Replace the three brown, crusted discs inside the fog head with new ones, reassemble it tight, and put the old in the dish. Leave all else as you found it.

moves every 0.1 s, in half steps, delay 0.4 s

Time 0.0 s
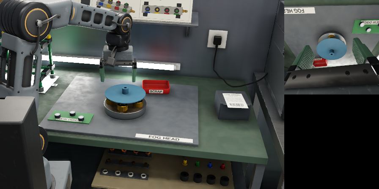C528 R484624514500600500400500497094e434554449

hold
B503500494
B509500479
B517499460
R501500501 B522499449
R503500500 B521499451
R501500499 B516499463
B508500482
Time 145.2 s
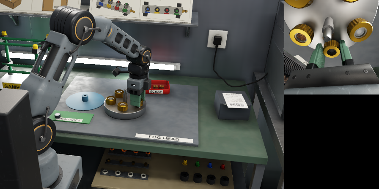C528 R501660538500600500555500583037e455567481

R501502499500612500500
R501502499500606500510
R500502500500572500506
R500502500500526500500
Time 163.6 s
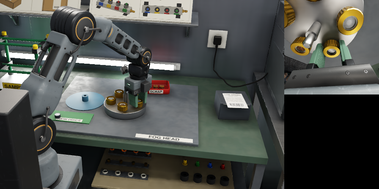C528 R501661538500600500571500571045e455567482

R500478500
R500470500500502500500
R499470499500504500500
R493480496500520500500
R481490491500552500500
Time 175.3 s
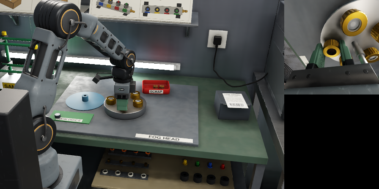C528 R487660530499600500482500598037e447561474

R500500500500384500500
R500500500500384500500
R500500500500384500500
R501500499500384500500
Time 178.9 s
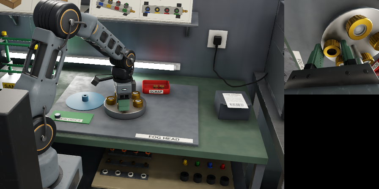C528 R487660530500600500504500600043e447561474

R500500500500616500500
R500500500500614500500
R500500500500614500500
R500500500500608500483
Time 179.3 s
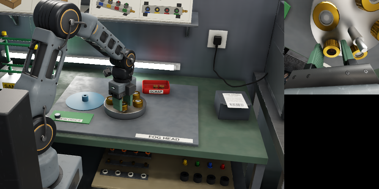C528 R487660530500600500580500560043e447561474

R500500500500572500500
R500500500500532500500
R500500500500510500500
hold
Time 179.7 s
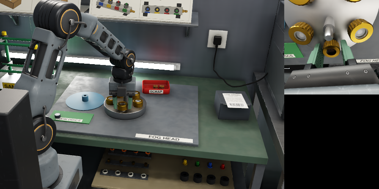C528 R487660530500600500598500479043e447561474

hold
R500500500500500500500
hold
hold
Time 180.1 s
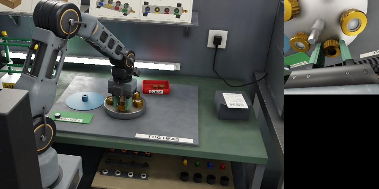C528 R487660530500600500594500465037e447561474

R500500500500452500500
R500498500500404500500
R500498500500386500500
R500498500500384500500
R500498500500384500500
R500498500500384500500
R500498500500384500500
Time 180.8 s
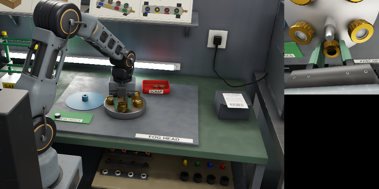C528 R487660530500600500598500521037e447561474

R500498500500382500500
R500498500500384500500
R500498500500384500500
R500498500501384499500
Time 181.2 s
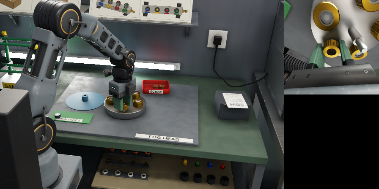C528 R487660530499600500546500589037e447561474

R500498500501384499500
R500498500500384500500
R500498500500384500500
R500498500500384500500
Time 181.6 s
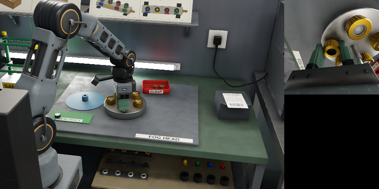C528 R487660531500600500461500592037e447561474

R500498500500384500500
R500498500500384500500
R501498499500386500500
R501498499500384500500
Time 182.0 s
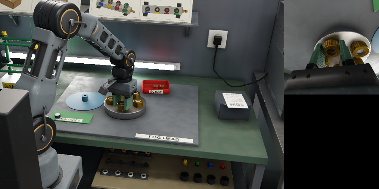C528 R487660531500600500404500529037e447561474

R501498499501384499500
R501498499501384499500
R500498500500384500500
R500498500501384499500
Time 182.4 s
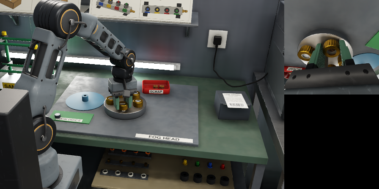C528 R487660531499600500417499445037e447561474

R500498500501384499500
R501498499500382500500
R501498499500392500510
R500498500501428499506
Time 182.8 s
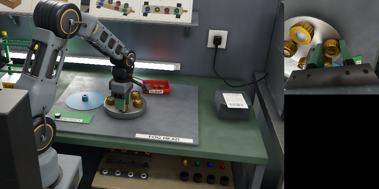C528 R487660530499600500489500401037e447561474

hold
R500500500500536500500
R500502500499590501500
R500500500500612500500
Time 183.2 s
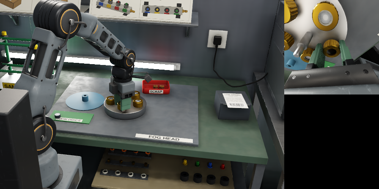C528 R487660530500600500559500419038e447561474

R500500500500614500500
R500500500500616500500
R500500500500616500500
R500500500500616500500
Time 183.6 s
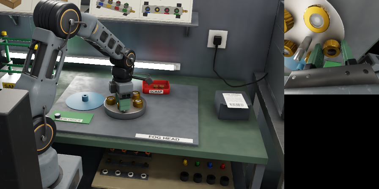C528 R487660530500600500511500401043e447561474

R500500500500616500500
R500500500500614500500
R500500500500614500500
R500500500501614501500
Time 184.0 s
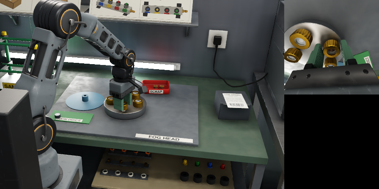C528 R487660530500600500431500428043e447561474

R500500500501608501483
R500498500500574500500
R500500500500526500500
R500500500500460500500
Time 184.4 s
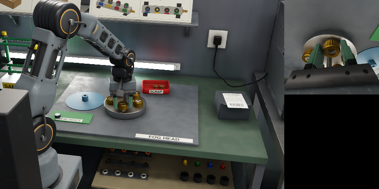C528 R487660531500600500400500506043e447561474

R501498499500408500500
R500498500499386499500
R500498500499384499500
R500496500500382500500
